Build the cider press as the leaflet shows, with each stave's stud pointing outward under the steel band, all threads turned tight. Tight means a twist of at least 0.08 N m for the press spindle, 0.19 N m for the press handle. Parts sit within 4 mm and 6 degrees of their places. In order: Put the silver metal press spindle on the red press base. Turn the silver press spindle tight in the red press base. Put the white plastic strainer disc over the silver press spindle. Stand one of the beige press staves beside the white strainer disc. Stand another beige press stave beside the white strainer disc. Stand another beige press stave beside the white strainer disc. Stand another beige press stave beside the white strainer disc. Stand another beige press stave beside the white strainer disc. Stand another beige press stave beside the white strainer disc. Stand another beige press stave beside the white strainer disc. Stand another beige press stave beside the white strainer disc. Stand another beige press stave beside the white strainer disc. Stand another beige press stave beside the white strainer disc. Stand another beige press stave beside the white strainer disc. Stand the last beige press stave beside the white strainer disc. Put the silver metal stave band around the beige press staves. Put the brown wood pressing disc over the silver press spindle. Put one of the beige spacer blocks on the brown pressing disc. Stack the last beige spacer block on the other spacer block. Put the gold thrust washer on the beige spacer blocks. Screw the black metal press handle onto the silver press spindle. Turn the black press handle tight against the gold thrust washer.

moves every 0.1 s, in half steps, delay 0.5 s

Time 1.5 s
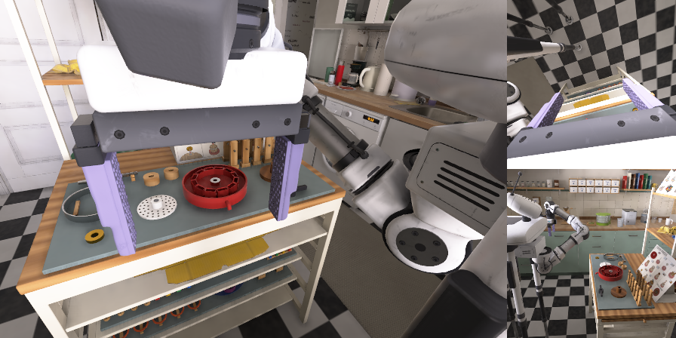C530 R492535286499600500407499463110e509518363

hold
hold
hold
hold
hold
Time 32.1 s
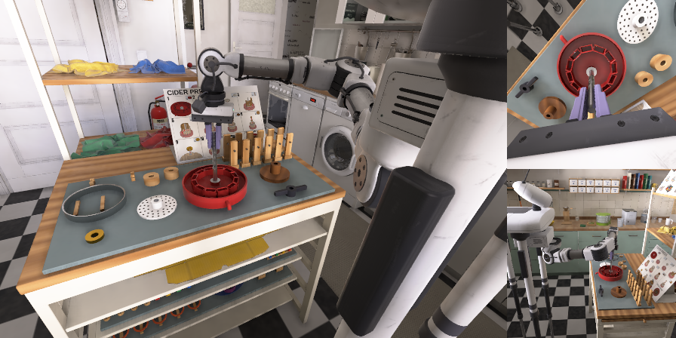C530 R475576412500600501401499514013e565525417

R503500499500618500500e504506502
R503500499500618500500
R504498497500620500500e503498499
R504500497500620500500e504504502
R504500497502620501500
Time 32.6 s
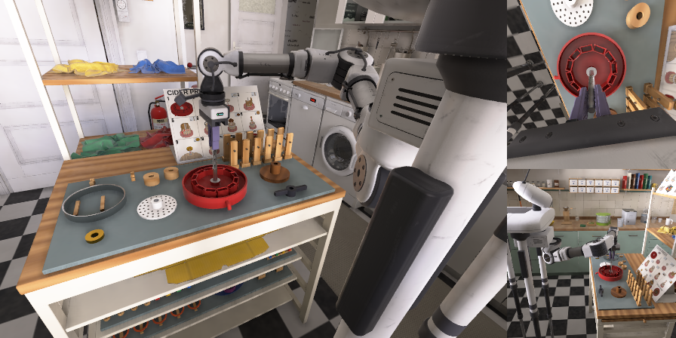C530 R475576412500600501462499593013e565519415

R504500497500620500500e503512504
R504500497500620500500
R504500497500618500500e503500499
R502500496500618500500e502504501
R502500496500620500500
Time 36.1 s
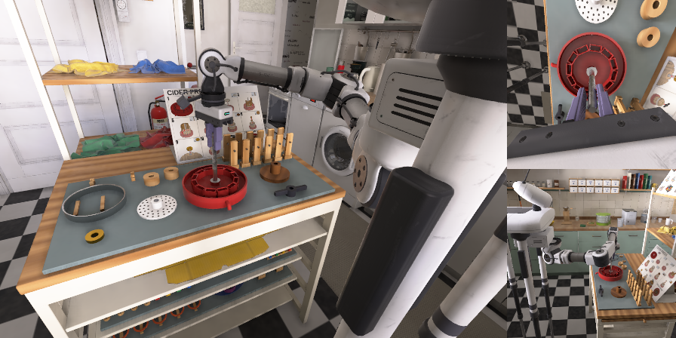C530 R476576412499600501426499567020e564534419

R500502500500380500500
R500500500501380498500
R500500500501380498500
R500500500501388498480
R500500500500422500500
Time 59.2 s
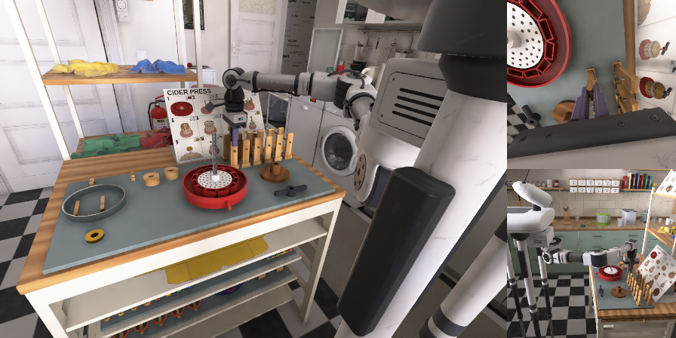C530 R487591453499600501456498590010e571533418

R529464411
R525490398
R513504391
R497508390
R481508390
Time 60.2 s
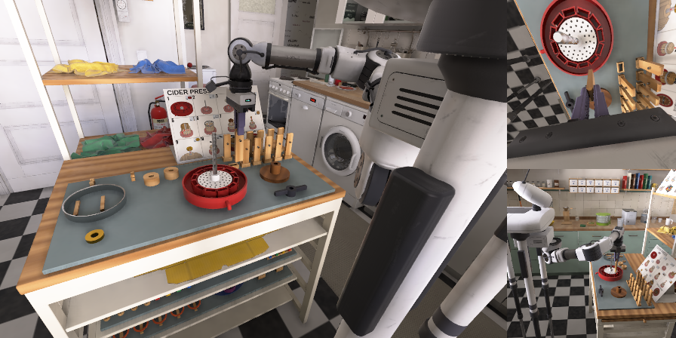C530 R493570424500600501456499590010e582518412

R489522478
R497514494
hold
hold
hold
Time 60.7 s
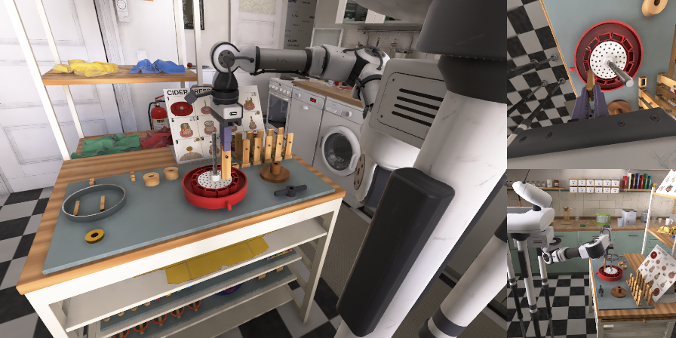C530 R484572400500600501456499590010e573519414

R500510500
R500522500
R500530500
R501528498
R501528498
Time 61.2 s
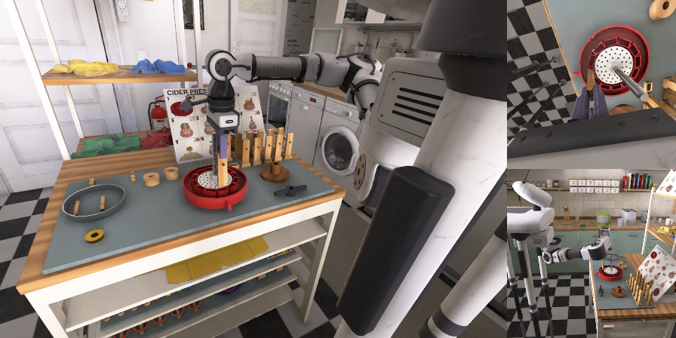C530 R483576397500600501456499590010e571521415

R500526500500500500511
R500518500
hold
hold
hold
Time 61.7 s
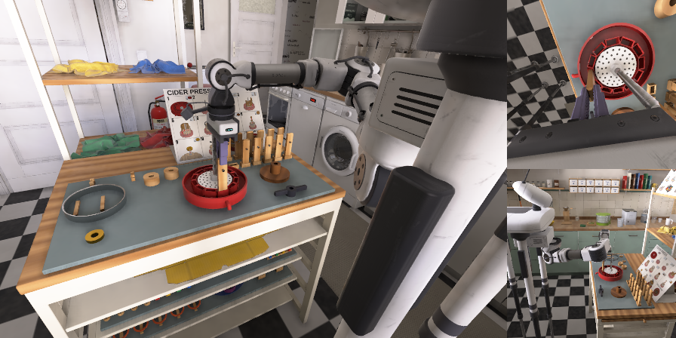C530 R483581397500600501456499590010e571524416

hold
hold
hold
hold
R499476502
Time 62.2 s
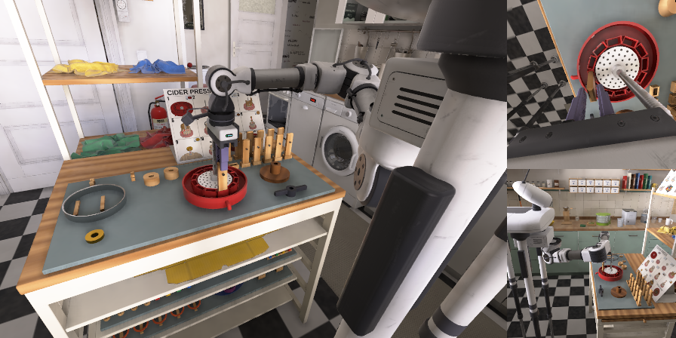C530 R483584397500600501456499590021e571525416

R502450505500506500500
R506432519500526500500
R509432534500548500500
R511452547500566500500
R511474551500576500500e516476488
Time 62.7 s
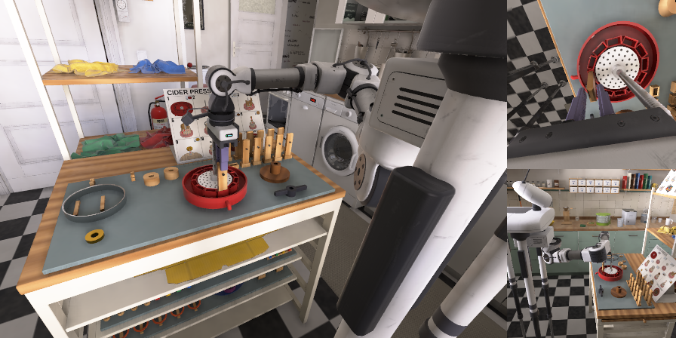C530 R483584397500600501456499590021e571525416

R513494552501578498500e513508500
R514504555500578500503e514516503
R514510555500578500500e516506500
R515512553502578501500e513490493
R513510552503578499500
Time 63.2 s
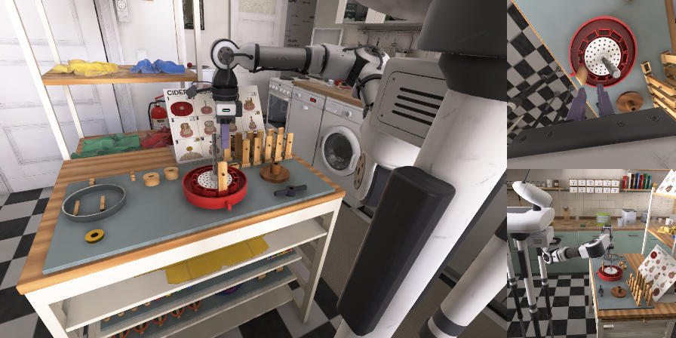C530 R485570404500600501490499599021e574517413

R513512552500578500500e510502498
R514512555500578500500e511508501
R514512555500578500500
R515510553502578501500
R513512552502578501500e506520506
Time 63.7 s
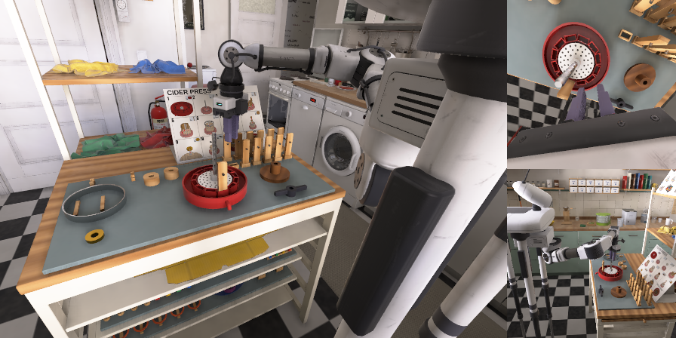C530 R488571416500600501550500587022e578517413

R513512552500580500500e505524507
R512514554500580500503e500514504
R515512553501578498500e498496499
R513510552500578500500
R513510552500578500500
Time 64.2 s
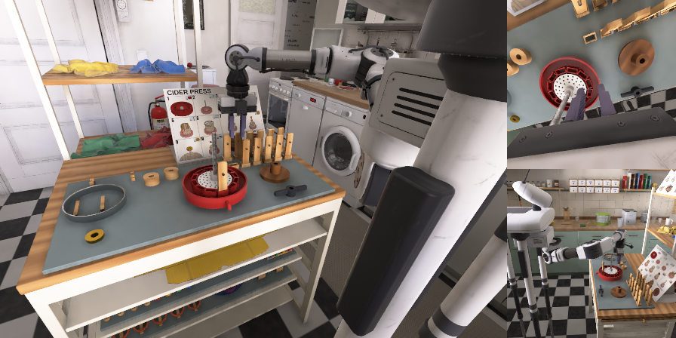C530 R492574431500600501596500529024e580517412

R514512555502578501500
R515512553503578499500
R514512550502576501500
R509520543500564500500
R507530533500550500500
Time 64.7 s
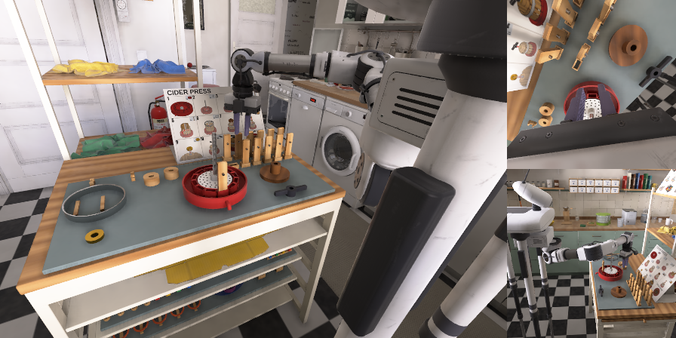C530 R495577445500600500592501461027e580520413

R504526518500528500500
R502514508
hold
hold
hold
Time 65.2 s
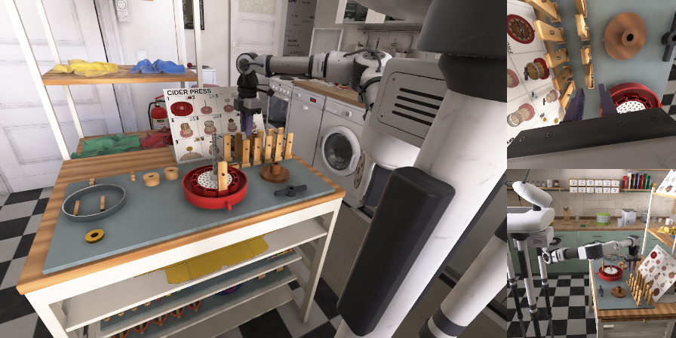C530 R498580456499600501555501417027e578519413

R501518498
R499534497
R499540497
R498532499500500500473
R501520498
R500510500
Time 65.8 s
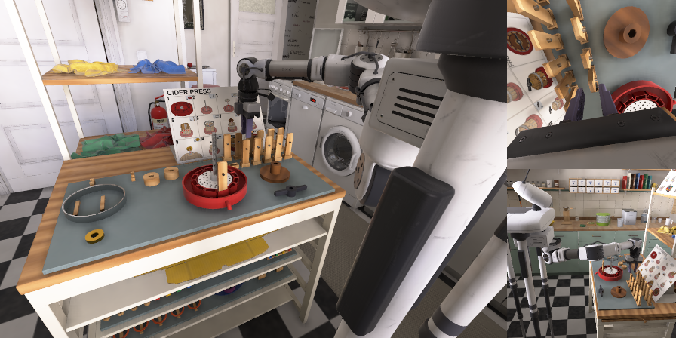C530 R499583459499600501544501410027e577521414

R500504500
hold
hold
hold
hold
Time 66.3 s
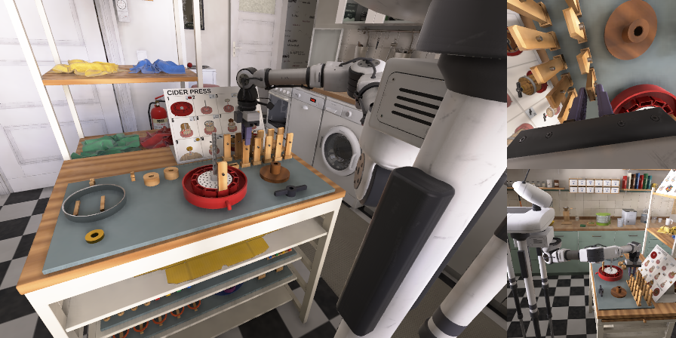C530 R499591458500600501544501410019e577524415

R500480500
R501456498
R498426490500496500500
R496412478500492500500e505466487
R491416452500486500500e514484491
R488434428500482500500e517490493
R484460410500476500500e518488492
R485482401498474499500
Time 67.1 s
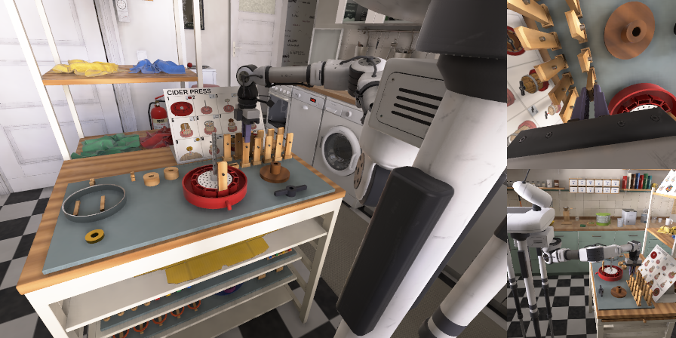C530 R499587458500600501544501410010e577522414

R483500396498472499500e512508499
R483506396498472499500e507526508
R483508396500472500500e500524509
R483508396498472499500
R484508398498472499500
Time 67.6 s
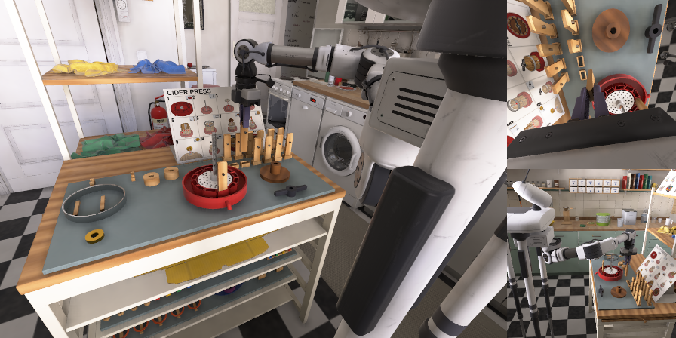C530 R497570447499600502554502416010e580516412

R485508406498474499500
R487516430500482500500
R492524455500488500500
R498522478
R499514493
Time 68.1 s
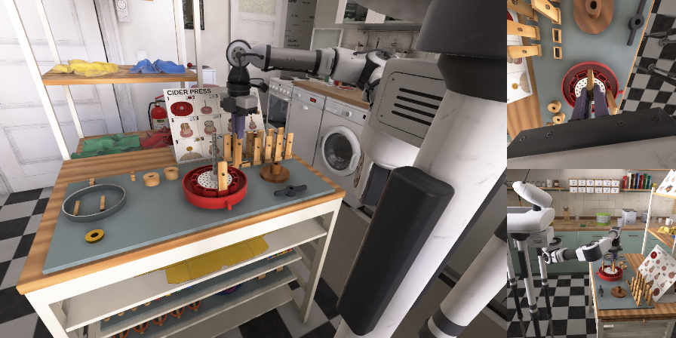C530 R492571419500600502574501433010e582519412

hold
hold
hold
R498510499
R498522499
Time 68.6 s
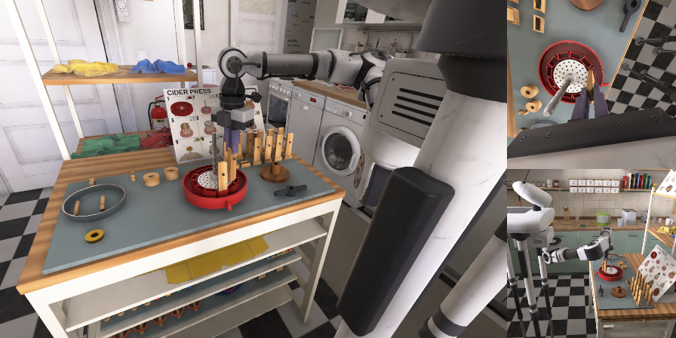C530 R490575403500600502583501445010e579519413

R501528498
R500528500
R500526500
R500526500498500499511
R500518500
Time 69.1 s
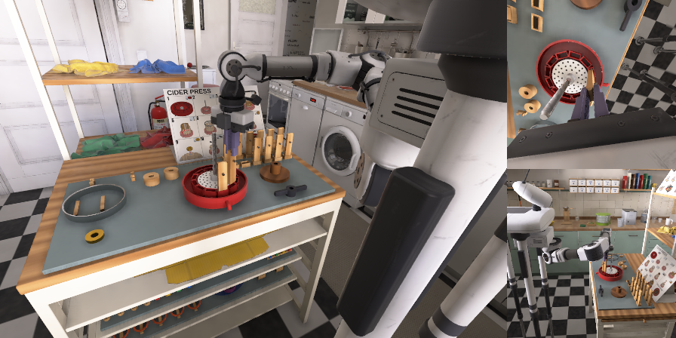C530 R489577403500600502583501444010e579520413

hold
hold
hold
hold
hold
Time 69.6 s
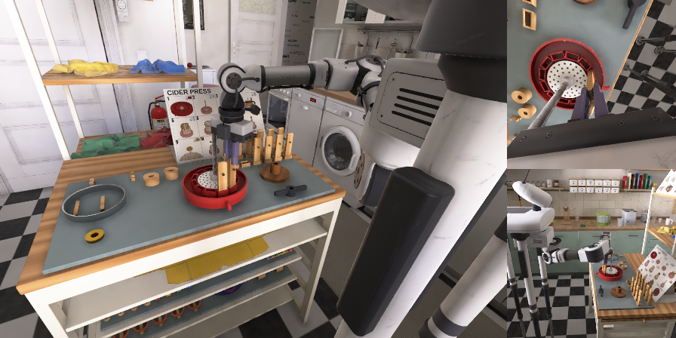C530 R489583403500600501583500444010e578523414

hold
R499474502
R499448506
R496428529501506503500
R493428555500512500503e499478493
R487456584500520500500e491494500
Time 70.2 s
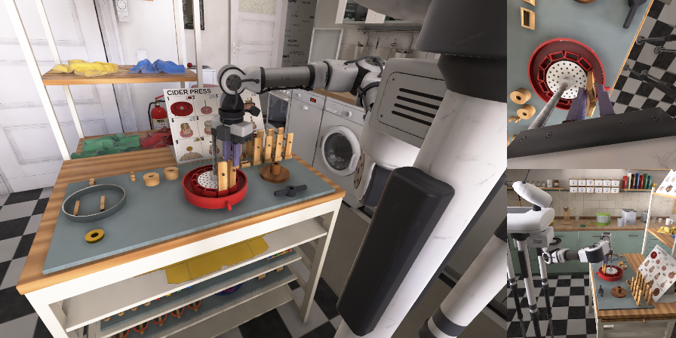C530 R489584403501600501583500444021e578523415

R483490600500524500500
R482514610500526500500
R484520611500524500500
R484524611502524501500
R484524611502526501500
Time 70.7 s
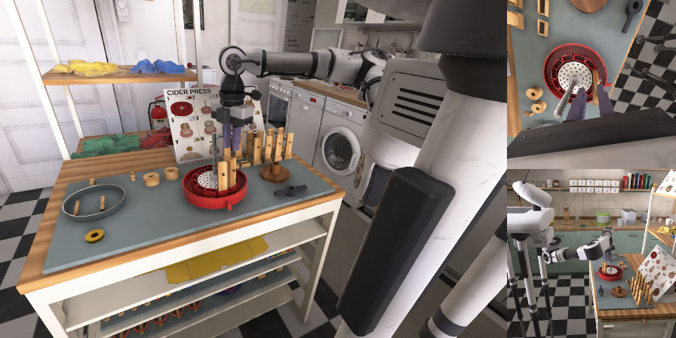C530 R489572408500600501581501441021e578518413

R482524610502526501500
R482524610503526499503
R483524609503524499500
R484524602502524501500
R487530579502518501500
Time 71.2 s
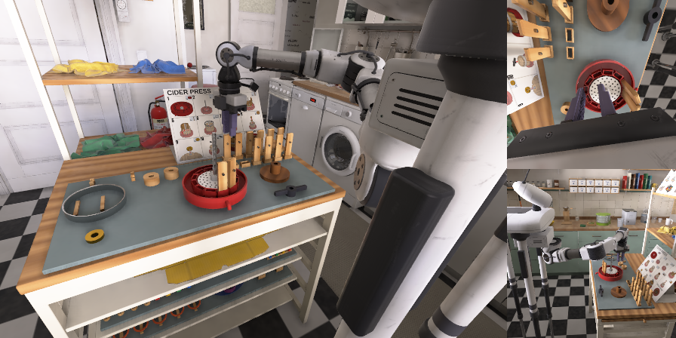C530 R485572432500600500569500427024e572521415

R492534553503512499500
R496528525
R498516508
R500506500502500501500
hold
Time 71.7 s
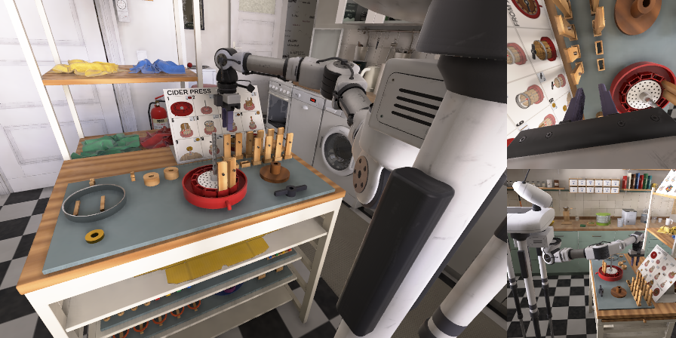C530 R481577459500600500551500414027e559527417

hold
hold
R498516499
R498534499
R500540500
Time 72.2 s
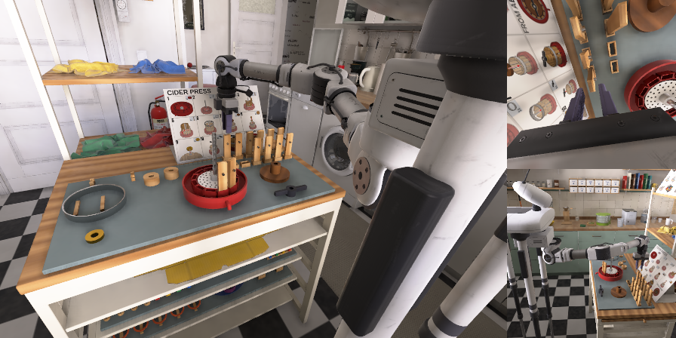C530 R480583469500600501544501410027e554530418

R500532500499500502473
R500520500
R500512500
hold
R500502500
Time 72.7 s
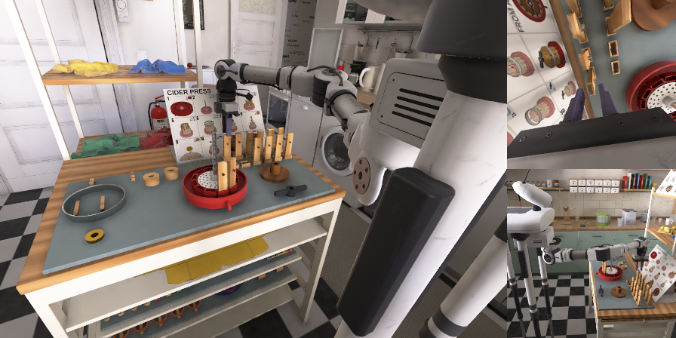C530 R479587469499600501544501410027e554531418

hold
hold
hold
hold
R500478500
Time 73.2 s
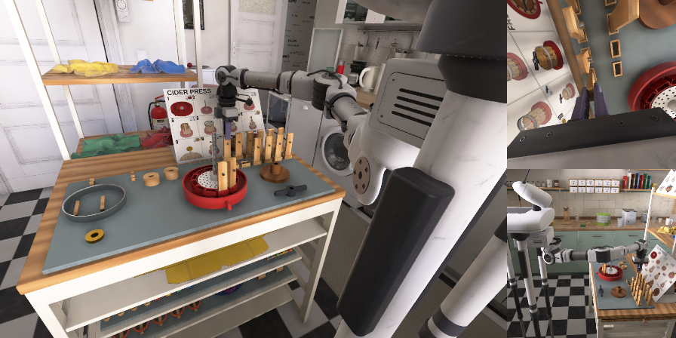C530 R479591469498600501544501410010e555534419

R501452498501498498500
R501422489500492500500
R505410473500486500500
R511416449500474500500
R517436425500462500500e549468492
R522464408498452499500
R525484398498446499500
R525500393498444499500
R523506392497444501500
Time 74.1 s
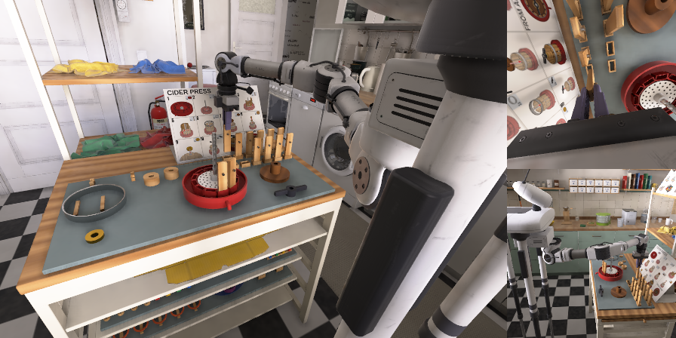C530 R480578466499600501549502413010e556527417

R523508392497444501500
R523508392498444499500
R522508394498446499500e533510497
R520508402498450499500e525514500
R517518425498460499500
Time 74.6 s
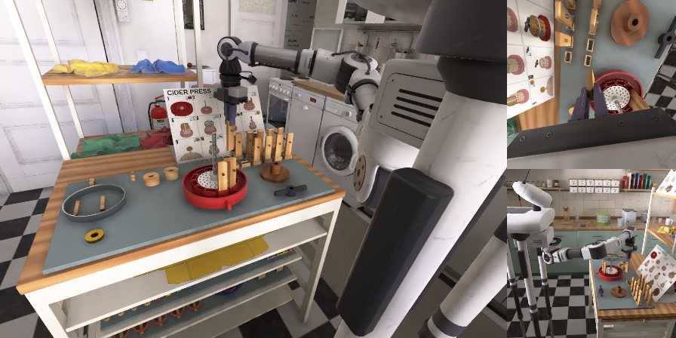C530 R485569446499600502576502436010e570521415

R510526451498474499500
R504524475498488499500
R500514491
hold
hold
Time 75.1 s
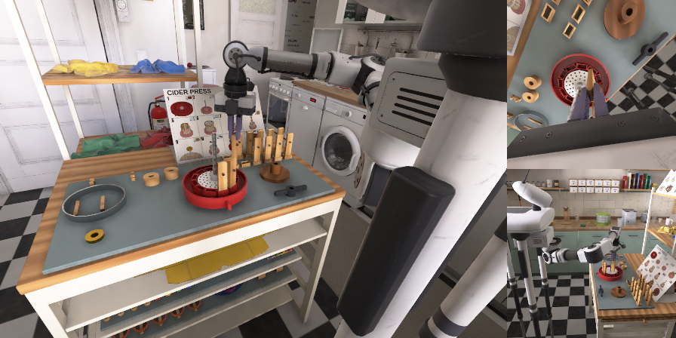C530 R491571417499600501598501482010e581523414

hold
R500512500
R500522500
R500530500
R500528500
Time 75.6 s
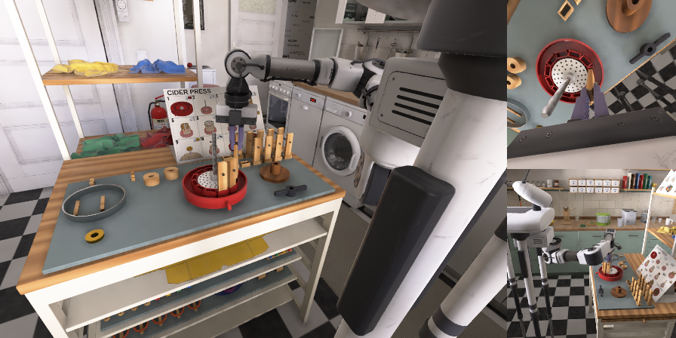C530 R492576411500600500600500493010e582525414

R501528498
R501526498499500502511
R500518500
hold
hold
hold
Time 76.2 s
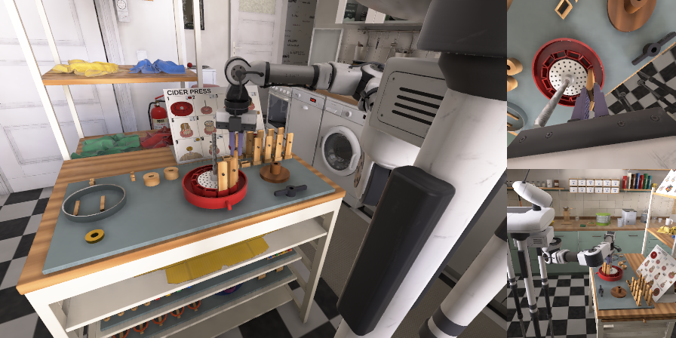C530 R492580411500600500600500493010e582527415

hold
hold
hold
hold
R502474501
